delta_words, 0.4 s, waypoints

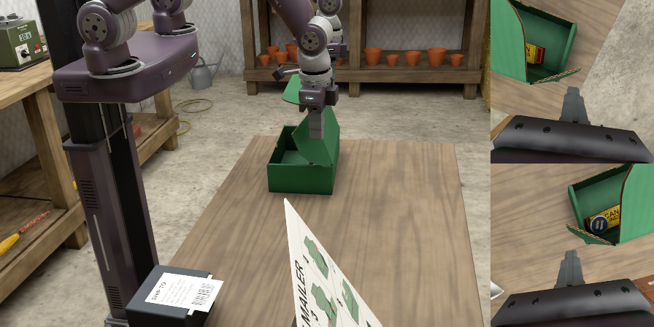R 124 453 1027, 1 100 8, 39 -7 92, 0. L 202 453 1361, -2 100 -8, 8 8 99, 0. Base. Camera 640, -4 45 89, 100 8 0

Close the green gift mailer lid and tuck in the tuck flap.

R left 1 down 9 away 40 cw 1 open 1 L left 19 down 8 near 33 ccw 1 B500500500
